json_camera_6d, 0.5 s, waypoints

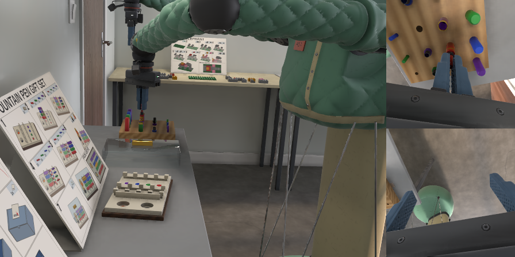R -253 -356 1787, -6 97 25, -8 -25 96, 110. L -174 -77 1484, -6 97 25, -92 -15 36, 5. Camera 422, 5 -97 -25
{"right": {"position": [-0.253, -0.356, 1.787], "rotation": [-0.995, -0.033, -0.096, -0.085, -0.252, 0.964], "gripper": 0.110}, "left": {"position": [-0.174, -0.077, 1.484], "rotation": [-0.389, 0.209, -0.897, -0.919, -0.148, 0.364], "gripper": 0.005}}

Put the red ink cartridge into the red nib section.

{"right": {"position": [-0.255, -0.355, 1.787], "rotation": [-0.995, -0.032, -0.096, -0.085, -0.252, 0.964], "gripper": 0.110}, "left": {"position": [-0.174, -0.076, 1.484], "rotation": [-0.390, 0.210, -0.897, -0.919, -0.145, 0.366], "gripper": 0.000}}
